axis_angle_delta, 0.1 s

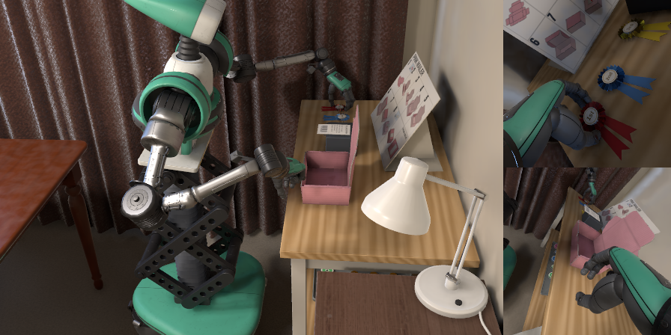R 359 -275 939, 6 17 -98, 31 93 18, 31, tips 15 24 124, 24 70 125, 6 70 125, -10 40 66, -22 39 59. L 513 536 814, 0 0 -100, -87 50 0, 51, tips 15 -14 124, 23 -81 125, 6 -80 125, -10 -41 61, -21 -40 55. Base. Camera 475 -1549 1798, -14 84 -52, 99 13 -5

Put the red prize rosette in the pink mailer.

right position: 0.0 0.0 0.0; gripper: 3.1; thumb: 0.0 0.0 0.0; index: 0.0 0.1 0.0; ring: 0.0 0.0 0.0; little: 0.1 0.0 0.0
left position: 0.0 0.0 1.8; rotation: -0.59 -0.81 0.01 0.1; gripper: 3.6; thumb: 0.1 -1.4 -0.2; index: -0.1 0.8 -0.1; middle: 0.0 0.6 -0.2; ring: 0.0 -0.1 -0.3; little: 0.0 -0.1 -0.2
base: 0.0 0.0 0.0
